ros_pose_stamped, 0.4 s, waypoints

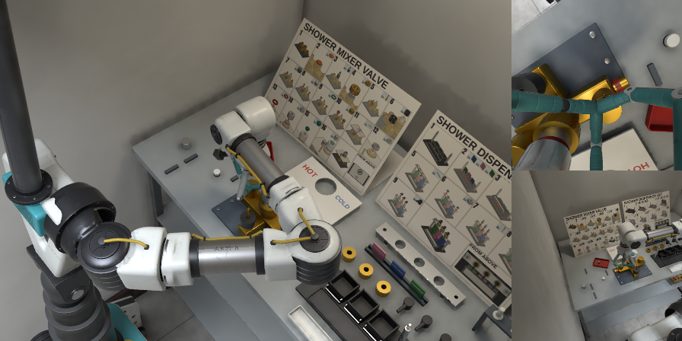R 486 -126 58, 0 0 -100, 90 45 0, 0, tips 0 -4 165, 4 2 166, -4 2 166. Camera -202 -833 1417, 43 44 -79, 75 -66 4
pose: {position: {x: 0.4858, y: -0.1260, z: 0.0578}, orientation: {x: 0.527, y: 0.850, z: 0.000, w: 0.001}}
gripper: {position: 0.0000}
thumb: {thumb_x: 0.0000, thumb_y: -0.0039, thumb_z: 0.1655}
index: {index_x: 0.0039, index_y: 0.0021, index_z: 0.1663}
middle: {middle_x: -0.0043, middle_y: 0.0018, middle_z: 0.1661}

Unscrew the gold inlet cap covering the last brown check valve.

pose: {position: {x: 0.5055, y: -0.1325, z: 0.0528}, orientation: {x: 0.526, y: 0.850, z: -0.002, w: 0.001}}
gripper: {position: 0.0194}
thumb: {thumb_x: 0.0000, thumb_y: 0.0109, thumb_z: 0.1555}
index: {index_x: -0.0160, index_y: -0.0091, index_z: 0.1523}
middle: {middle_x: 0.0167, middle_y: -0.0093, middle_z: 0.1522}
